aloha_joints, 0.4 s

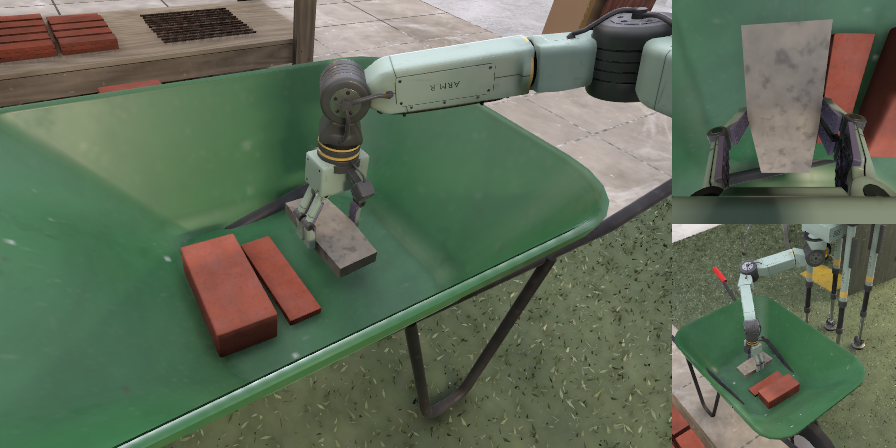R joints 32 82 -104 90 -98 77 -120, 751 121 418, 0 0 -100, 0 100 0, 82. Torso joints 394. Camera 267 472 936, 61 -46 -65, -53 -84 9
[0.563, 1.428, -1.809, 1.567, -1.716, 1.339, -2.099, 0.69, 0.394]

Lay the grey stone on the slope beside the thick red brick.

[0.560, 1.424, -1.790, 1.572, -1.712, 1.331, -2.096, 0.61, 0.393]
